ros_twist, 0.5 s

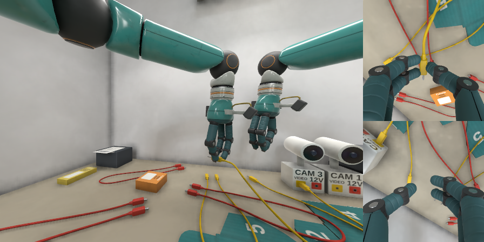R 587 -191 993, 5 8 -100, -62 79 4, 21, tips 0 -19 145, 12 18 147, -12 19 147. L 532 -48 972, 6 5 -100, -79 61 -1, 6, tips 0 12 145, 12 -12 146, -12 -11 146. Base. Head 7 0. Camera 195 11 1065, 99 12 0, 12 -99 0

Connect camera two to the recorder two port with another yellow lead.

right_twist: {linear: {x: 0.116, y: -0.009, z: 0.001}, angular: {x: 0.00, y: 0.01, z: -0.50}}
right_gripper: {position: 0.021}
right_thumb: {thumb_x: 0.000, thumb_y: 0.000, thumb_z: 0.000}
right_index: {index_x: 0.000, index_y: 0.000, index_z: 0.000}
right_middle: {middle_x: 0.000, middle_y: 0.000, middle_z: 0.000}
left_twist: {linear: {x: 0.000, y: 0.000, z: 0.000}, angular: {x: 0.00, y: 0.00, z: 0.00}}
left_gripper: {position: 0.000}
left_thumb: {thumb_x: 0.000, thumb_y: 0.000, thumb_z: 0.000}
left_index: {index_x: 0.000, index_y: 0.000, index_z: 0.000}
left_middle: {middle_x: 0.000, middle_y: 0.000, middle_z: 0.000}
cmd_vel: {linear: {x: 0.000, y: 0.000}, angular: {z: 0.000}}
head: {pan: 0.00, tilt: 0.00}
